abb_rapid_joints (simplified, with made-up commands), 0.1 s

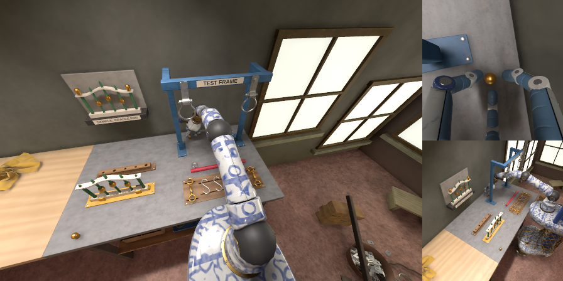R joints -2 65 0 50 24 51 30, 748 118 52, 28 31 -91, 76 -65 1, 37, tips 0 -26 147, 23 13 146, -23 13 146. Torso joints 503. Base. Camera 2 159 728, 68 -18 -71, -24 -97 2
MoveAbsJ [-1.9,64.7,0.0,50.1,24.2,50.7,29.6], v10, fine, tool0;
g_MoveTo 36.7;
Set_thumb [0.0,-26.4,146.6];
Set_index [22.6,13.0,146.3];
Set_middle [-23.2,13.3,146.0];
Set_torso [503.2];
Set_base [0.0,0.0,0.0];

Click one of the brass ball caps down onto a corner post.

MoveAbsJ [-1.8,66.7,0.3,49.4,24.4,49.3,29.1], v100, fine, tool0;
g_MoveTo 22.0;
Set_thumb [0.0,-21.6,145.1];
Set_index [16.8,9.7,144.3];
Set_middle [-17.4,10.5,144.1];
Set_base [-0.1,-0.1,0.0];
